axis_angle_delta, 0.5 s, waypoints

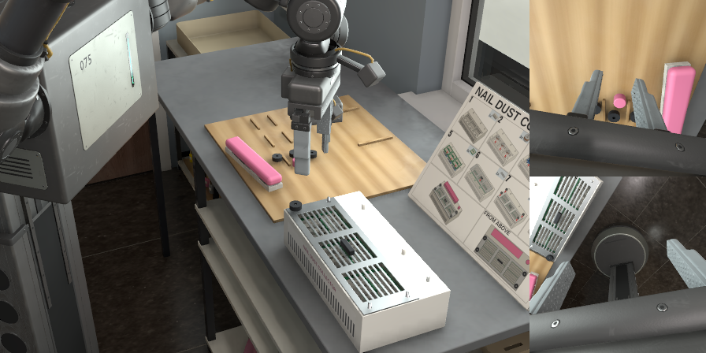R 518 -99 434, 0 0 -100, 0 -100 0, 110. L 384 441 101, 0 0 -100, -87 -50 0, 36. Base. Camera 752 -1014 988, -27 80 -54, 95 31 -1

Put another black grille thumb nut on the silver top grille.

right position: 0.0 0.0 0.0
left position: -3.4 10.4 -3.1; rotation: 0.00 -0.01 1.00 26.3
base: 0.0 0.0 0.0
